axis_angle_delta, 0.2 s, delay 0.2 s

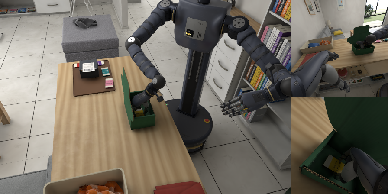R 618 -80 20, 0 0 -100, 70 -72 0, 26, tips 16 18 124, 16 73 126, 6 45 63, -10 43 56, -22 41 51. L 562 361 264, -18 -47 -86, -81 57 -14, 96, tips 15 12 123, 21 -106 124, 4 -106 125, -13 -107 122, -28 -104 102. Base. Camera 1366 372 927, -65 -36 -67, -51 86 3

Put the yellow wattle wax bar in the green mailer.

right position: 0.0 0.0 0.0; rotation: 0.75 0.65 -0.09 0.2; gripper: 3.2; thumb: 0.0 -0.4 0.0; index: 0.1 0.4 0.0; middle: 0.0 0.0 0.0; ring: 0.0 0.0 0.0; little: 0.0 0.0 0.0
left position: 0.0 0.0 0.0; index: 0.0 0.0 0.0; middle: 0.0 0.0 0.0; ring: 0.0 0.0 0.0
base: 0.0 0.0 0.0
